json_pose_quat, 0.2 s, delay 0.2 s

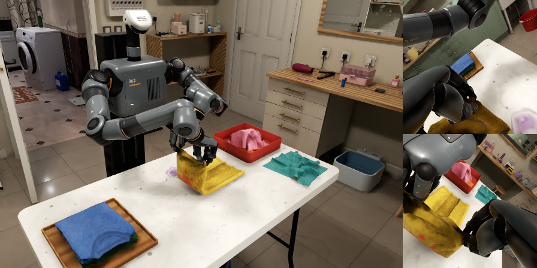R 630 -91 160, -1 2 -100, 0 100 2, 0, tips 18 42 122, 24 57 124, 6 56 124, -14 43 57. L 490 -92 161, 0 -11 -99, 0 99 -11, 1, tips 17 -40 122, 25 -59 125, 6 -57 124, -14 -43 56. Base. Camera 1312 -777 735, -64 63 -43, 69 72 4
{"right": {"position": [0.630, -0.091, 0.160], "rotation": [0.003, 0.002, -1.000, -0.009], "gripper": 0.000, "thumb": [0.018, 0.042, 0.122], "index": [0.024, 0.057, 0.124], "middle": [0.006, 0.056, 0.124], "ring": [-0.014, 0.043, 0.057]}, "left": {"position": [0.490, -0.092, 0.161], "rotation": [0.000, 0.000, 0.998, -0.055], "gripper": 0.001, "thumb": [0.017, -0.040, 0.122], "index": [0.025, -0.059, 0.125], "middle": [0.006, -0.057, 0.124], "ring": [-0.014, -0.043, 0.056]}, "base": [0.000, 0.000, 0.000]}

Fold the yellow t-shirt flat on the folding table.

{"right": {"position": [0.628, -0.042, 0.171], "rotation": [0.001, 0.002, -1.000, 0.021], "thumb": [0.019, 0.056, 0.116], "index": [0.023, 0.048, 0.120], "middle": [0.006, 0.049, 0.120], "ring": [-0.013, 0.043, 0.056]}, "left": {"position": [0.488, -0.043, 0.172], "rotation": [-0.003, 0.001, 0.996, -0.090], "gripper": 0.000, "thumb": [0.019, -0.054, 0.116], "index": [0.024, -0.049, 0.121], "middle": [0.006, -0.050, 0.120], "ring": [-0.013, -0.042, 0.056]}}
